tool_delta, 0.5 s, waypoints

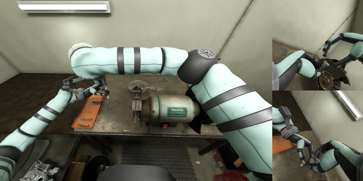R -154 279 328, 6 100 6, -26 -4 96, 28, tips 13 19 105, 18 59 105, 3 60 106. L -155 326 332, 89 0 -45, -45 2 -89, 5, tips 13 -31 104, 18 -48 105, 4 -49 104. Base. Head 2 40. Camera 551, 0 68 73, 100 0 0

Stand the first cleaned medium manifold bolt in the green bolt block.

R501499516500500500501t500500500i500500500m500501500 L500501500500500500495t502486495i499509496m500504498 B500500500
